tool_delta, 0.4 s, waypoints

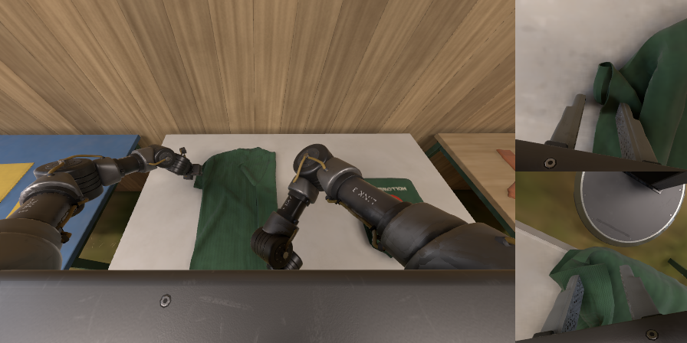R 70 719 58, 0 100 0, -76 0 -65, 42. L -317 733 499, 0 91 41, 100 0 0, 35. Base. Head 0 55. Camera 750, 0 82 57, 100 0 0

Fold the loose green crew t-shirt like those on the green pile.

R500500500500500500485 L500499501500500500492 B500500500
